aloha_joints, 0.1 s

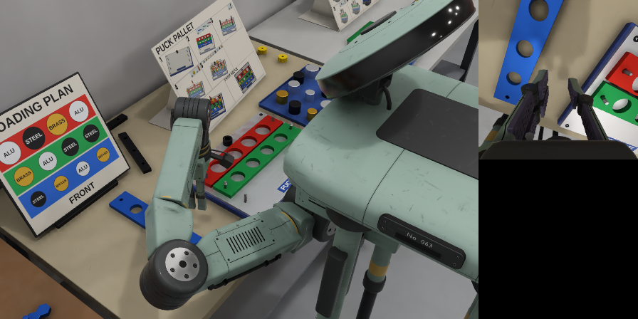R joints -82 100 65 138 64 98 92, 508 51 85, 0 -1 -100, 46 -89 1, 30. Torso joints 617. Base. Camera -94 712 985, 44 -61 -66, -80 -60 1
[-1.436, 1.741, 1.133, 2.416, 1.119, 1.713, 1.610, 0.25, 0.617, 0.000, 0.000, 0.000]

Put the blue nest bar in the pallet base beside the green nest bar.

[-1.563, 1.754, 1.169, 2.374, 1.149, 1.700, 2.020, 0.25, 0.619, 0.000, 0.000, 0.000]
